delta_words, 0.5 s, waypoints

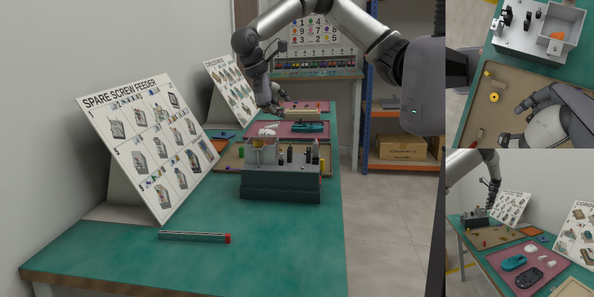R 153 200 971, 70 56 44, -33 80 -50, 20, tips 12 17 104, 13 62 106, 6 37 62, -9 34 55. Base. Camera 369, -2 30 95, 100 6 0

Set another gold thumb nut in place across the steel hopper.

R right 35 down 30 away 20 tipnear 33 ccw 42 tipleft 1 open 1t500500500i500500500m500500500r500500500 B500501499
